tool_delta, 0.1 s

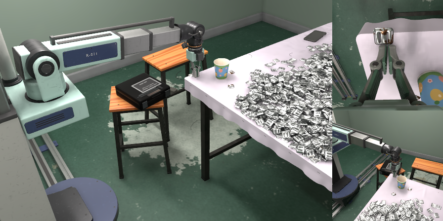R 90 846 1532, 0 100 0, 84 0 54, 2. Base. Camera 1542, -4 57 82, 100 6 0

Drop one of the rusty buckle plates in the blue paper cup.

R500500497500500500504
